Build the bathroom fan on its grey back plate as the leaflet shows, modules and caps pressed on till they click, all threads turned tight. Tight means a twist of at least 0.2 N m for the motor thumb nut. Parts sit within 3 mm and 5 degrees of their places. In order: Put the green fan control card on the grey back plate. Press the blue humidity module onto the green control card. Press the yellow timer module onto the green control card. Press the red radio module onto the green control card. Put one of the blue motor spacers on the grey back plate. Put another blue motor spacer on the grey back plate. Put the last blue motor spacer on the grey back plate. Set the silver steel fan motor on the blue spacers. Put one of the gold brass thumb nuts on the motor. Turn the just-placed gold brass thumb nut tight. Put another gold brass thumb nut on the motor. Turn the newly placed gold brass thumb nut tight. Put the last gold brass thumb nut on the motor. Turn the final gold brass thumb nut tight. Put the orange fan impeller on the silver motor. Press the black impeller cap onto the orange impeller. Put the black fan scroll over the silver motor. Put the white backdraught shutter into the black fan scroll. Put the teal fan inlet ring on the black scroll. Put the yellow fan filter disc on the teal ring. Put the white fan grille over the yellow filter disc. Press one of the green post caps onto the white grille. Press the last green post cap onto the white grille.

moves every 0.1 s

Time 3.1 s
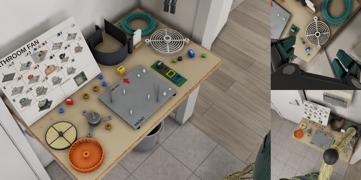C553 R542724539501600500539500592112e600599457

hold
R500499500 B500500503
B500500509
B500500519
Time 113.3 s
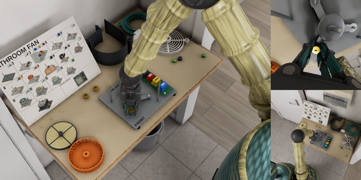C553 R495775429500600499599500488021e537607406

R499499500500554499500
R499499499500554499500
R499499499500553499500
R499499500500550499500e486506469
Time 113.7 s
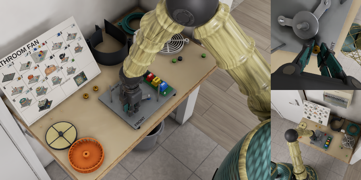C553 R495775429500600499559500419021e530608393

R499499500500531499500
R499499500500510500500
hold
hold
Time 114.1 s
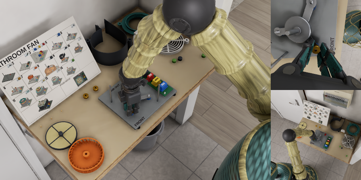C553 R495775429500600500542500409021e528609388

R500500500500500500500
hold
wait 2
R500500500500500500500
hold
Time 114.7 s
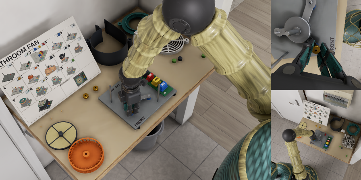C553 R495775429500600500541500409021e528609388

hold
hold
R500500500500498500510
R499499500500492500506
R499499500500474500500
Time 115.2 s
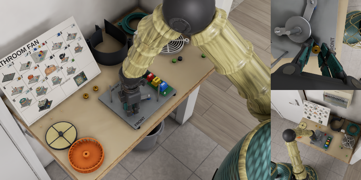C553 R494775429500600500545500411031e529609389

R500500499500456500500
R501500500500447500500
R501500500500445500500
R500500499500446500500
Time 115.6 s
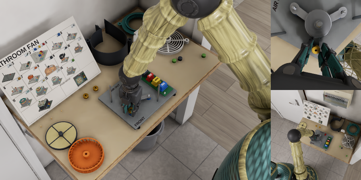C553 R495775429500600499594500466027e534607400

R500500499500446500500
R500500499500446500500
R500500500500446500500
R500500500500446500500e515501531
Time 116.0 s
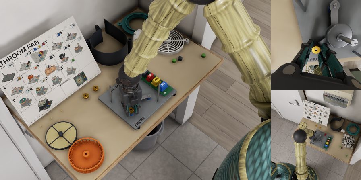C553 R494775429500600500589500546027e540607412

R500500500500447501500
R500500500500446501500
R500499500500446500500
R500499500501446500500
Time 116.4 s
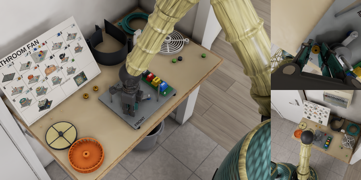C553 R494775429500600499525501597027e547608426

R500500500501446500500e517509534
R501500500500447500500
R500500500500447500500
R500500500500446500500
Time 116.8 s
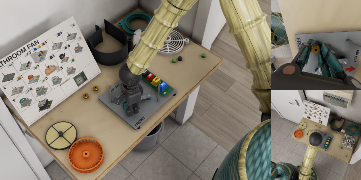C553 R495775429500600500446500584027e555613442

R500500499500446500500
R500500499500446500500
R500500500500446500500
R500500500500446500500e519524534
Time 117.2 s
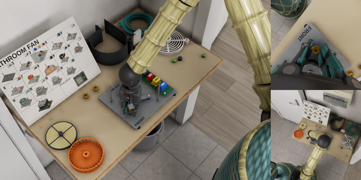C553 R494775429500600500401500516027e563622457

R500500499500450500473
R501500499500470500500
R500500499500494500500
R500500499500522500500
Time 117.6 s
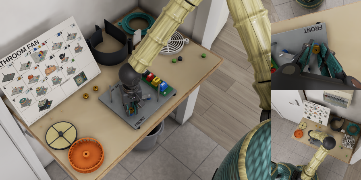C553 R494775429500600500404500471022e567627464

R500500499500545500500e488484480
R500500499500554500500
R500500499500555500500
R500500499500555500500
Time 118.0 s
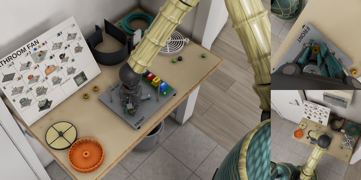C553 R495775429500600500410500544021e561619453

R500500499500554500500
R500500499500554499500
R500500499500554499500
R499500499500554499500
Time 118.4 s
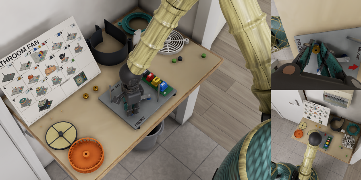C553 R495775429500600499472500596021e552611437

R499500499500554499500e483491467
R499500500500554500500
R499500500500554500500
R499500500500554500500
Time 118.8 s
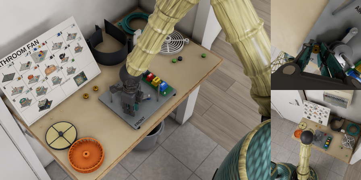C553 R495775429500600500552501585021e545608422

R499500500500554499500
R499499500500554499500
R499499500500554500500
R499499500500554500500e487500473
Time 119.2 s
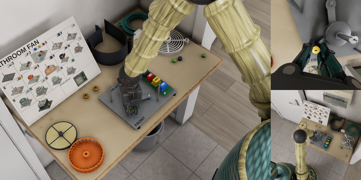C553 R495775429500600499598500519021e538607409

R499499500500554500500
R499499500500555500500
R500500500500489500500
hold
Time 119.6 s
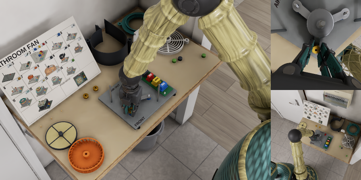C553 R495775429500600500597500476022e535607403

hold
hold
hold
R500500499500504500500
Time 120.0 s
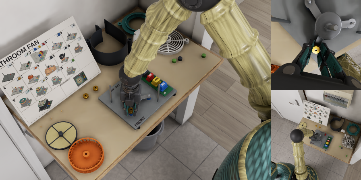C553 R495775429500600499599500487021e536607405

R500500499500510500510
R500499500500509500505
R500499500500504500500
R500499500
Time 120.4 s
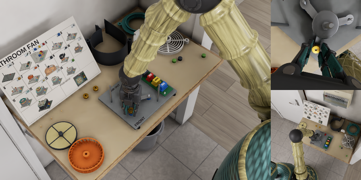C553 R495775429500600499597500477027e535607403

R500497500
R500491499
R499483500500499500510
R496471503500497500500
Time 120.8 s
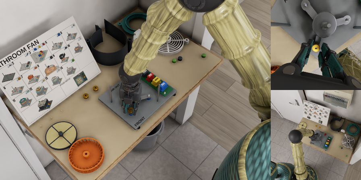C553 R494771429500600499597500477033e538604401

R493461506500493500500
R487456510500488500500e527481498
R481456515500484500500
R476460519500481500500
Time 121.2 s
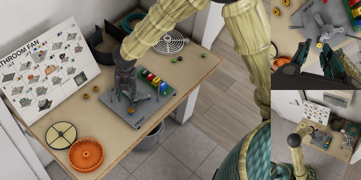C553 R489752434500600500600500494037e549596400

R474466521500479499500
R469478525500475500500
R465492529500471500500
R464505530501470500500
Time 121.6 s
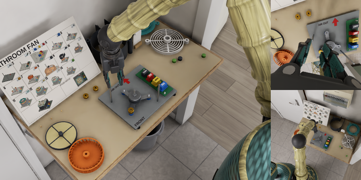C553 R476742445500600499595500532037e552598411

R465514528501472501500
R470526523500475501500
R475537520500478501500
R477544519501481501500e477538532
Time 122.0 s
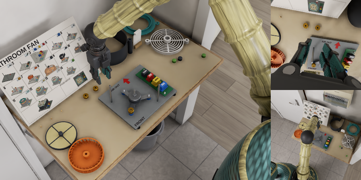C553 R462753456500600499575500566037e544611427

R477545517501482501500
R480543514500484501500
R484540512500487501500
R491532507501492501500
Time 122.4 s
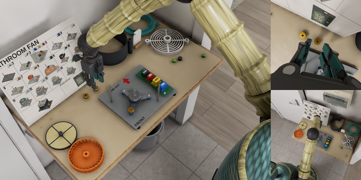C553 R453771463500600499557500582037e535628438

R496522502501497501500
R499510499500499501500
R500503499
hold
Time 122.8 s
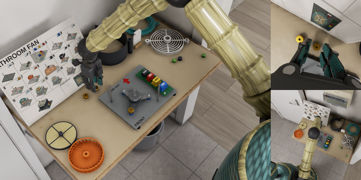C553 R452777464500600500554500584037e532632440

hold
hold
hold
R500499499
hold
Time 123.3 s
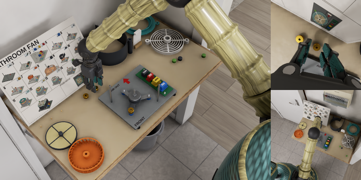C553 R452777463499600500554501584037e532632440

hold
R501504500501501499500
R502510501
R502513501
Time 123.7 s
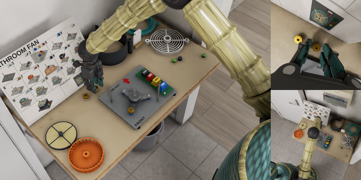C553 R453780464500600501555499583037e531633439

R501511501500500500463
R500506500
hold
hold
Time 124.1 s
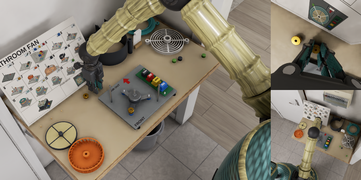C553 R453782464500600500555499583021e529635440

R500499500
R500493500
R502485499500498500500
R506479498500492500500
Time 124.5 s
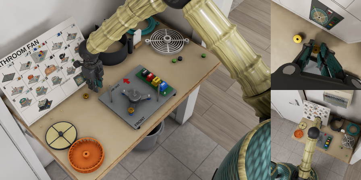C553 R454778464500600501553499585021e531633439

R511477497500485500500
R517481496500477500500
R522486495500472500500
R524489494500468499500e530491521
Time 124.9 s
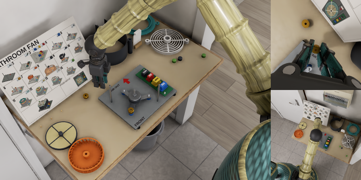C553 R462771462500600501518499598021e541626443

R525491494500466499500e531493523
R525491495499466500500
R525491494499466500500
R525491494500466499500
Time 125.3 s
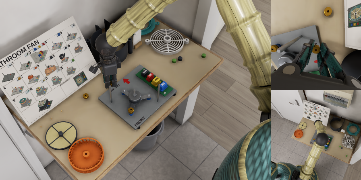C553 R473767459499600500466500594021e555623453

R525492494500466499500
R524493494500466499500
R523495494500468500500
R519500495500474500500
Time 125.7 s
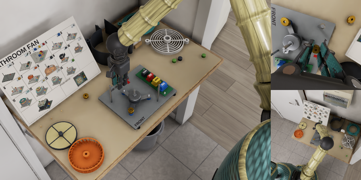C553 R483764457499600500425499566021e568622460

R514505496500481499500e514508514
R508511498500488499500e505510511
R504514499499494500500e498508506
R502509499e497504502
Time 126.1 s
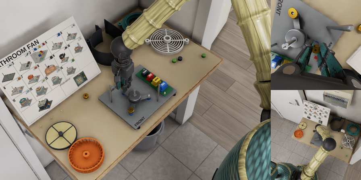C553 R486769456500600499416500554021e571625464

Re499501500
R500499499501500500500
hold
hold
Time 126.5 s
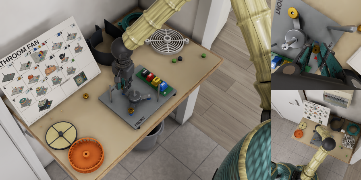C553 R486769456500600500416500554021e570625463

hold
hold
R500501500
R499503500
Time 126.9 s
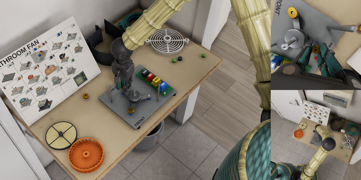C553 R486770456500600500416500554021e570625464

R499505500
R500505500
R500505500
R500505499
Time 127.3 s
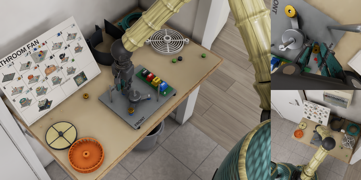C553 R486772456500600500416500554021e568626464

R500505499
R500505500
R500505500
R500504499
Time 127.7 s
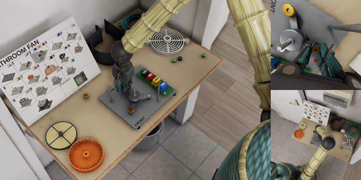C553 R486774456500600500416500554021e567627464

hold
R500504500
R500504500499500501500
hold
R500504499500500500500
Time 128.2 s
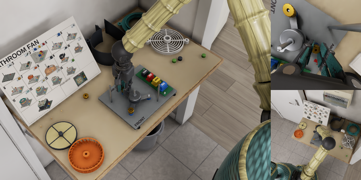C553 R486774456500600500416500554021e567627464

hold
hold
R500502500500508500500
R500500500500519500500e495494493
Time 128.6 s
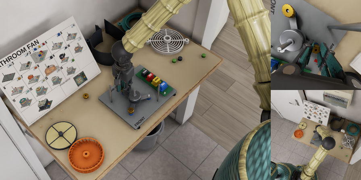C553 R486774456500600500418500558021e567627463

R500500499500532500500
R500500499500544500500
R499500499500549500500
R499500499500549500500
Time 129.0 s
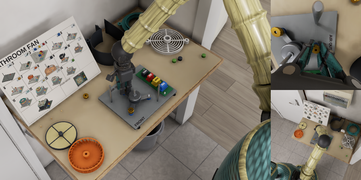C553 R486774456499600500466500594021e560621454

R500500499500549500500
R500500500499550500500
R500500500499550500500e481492473
R499499499500550499500
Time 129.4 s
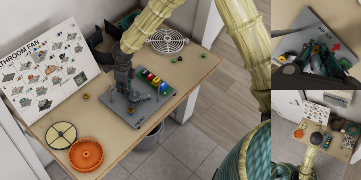C553 R486774456499600500540501592021e551615441

R499499499499550499500
R499499499499549500500
R499499499500549500500
R499499499500549500500e483498474
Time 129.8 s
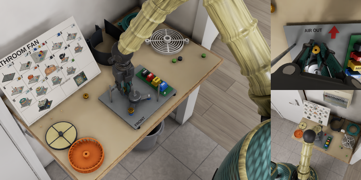C553 R486774456500600500592500538021e542613427

R499499499500549500500
R499499500499550500500
R499499499499550500500
R499499499500549500500
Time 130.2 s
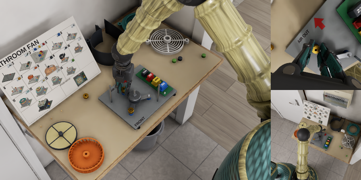C553 R486774456500600499593500464021e534613416

R499499499500549500500
R499499499500549500500
R499499499500549500500
R499499499500546500510
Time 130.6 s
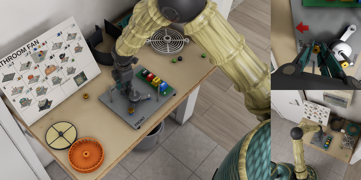C553 R486774456499600500543500410021e525616402

R499499499500528500506
R499499499500505500500
R501501500500477500500e510495518
R501501501500456500500
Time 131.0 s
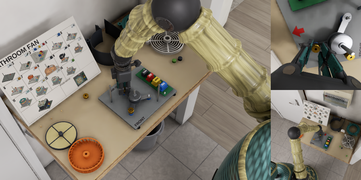C553 R486774456499600500534500406027e524616400

R501500501500447500500
R500499500500445500500
R500499499500446500500
R500500499501446500500e521497532
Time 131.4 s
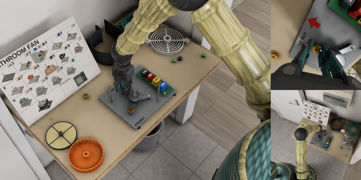C553 R486774456499600499592500461027e533613415

R500500500501446500500
R500500500500446500500
R500500500500446500500
R500500499500446500500
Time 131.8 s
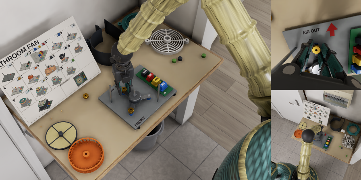C553 R486774456500600500591501542027e542613429

R500500499500446500500
R501500500501446500500
R501500500501447500500e523508534
R500500499500446500500
